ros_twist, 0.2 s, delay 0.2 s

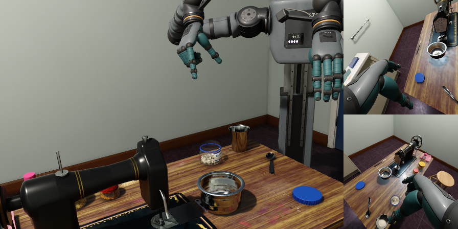R 409 -276 292, 1 46 -89, 88 -43 -21, 72, tips 15 -12 123, 15 106 124, 6 44 75, -10 40 66, -21 39 60. L 496 11 253, 0 0 -100, -100 0 0, 96, tips 15 12 123, 21 -106 124, 4 -106 125, -13 -107 122, -28 -104 102. Camera 1282 -79 450, -89 -32 -31, -32 95 -7

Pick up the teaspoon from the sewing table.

right_twist: {linear: {x: 0.066, y: 0.037, z: -0.029}, angular: {x: 0.76, y: 0.34, z: -0.94}}
right_gripper: {position: 0.072}
right_thumb: {thumb_x: 0.000, thumb_y: 0.000, thumb_z: 0.000}
right_index: {index_x: 0.000, index_y: 0.000, index_z: 0.000}
right_middle: {middle_x: 0.000, middle_y: 0.000, middle_z: 0.000}
right_ring: {ring_x: 0.000, ring_y: 0.000, ring_z: 0.000}
right_little: {little_x: 0.000, little_y: 0.000, little_z: 0.000}
left_twist: {linear: {x: 0.000, y: 0.000, z: 0.000}, angular: {x: 0.00, y: 0.00, z: 0.00}}
left_gripper: {position: 0.096}
left_thumb: {thumb_x: 0.000, thumb_y: 0.000, thumb_z: 0.000}
left_index: {index_x: 0.000, index_y: 0.000, index_z: 0.000}
left_middle: {middle_x: 0.000, middle_y: 0.000, middle_z: 0.000}
left_ring: {ring_x: 0.000, ring_y: 0.000, ring_z: 0.000}
left_little: {little_x: 0.000, little_y: 0.000, little_z: 0.000}
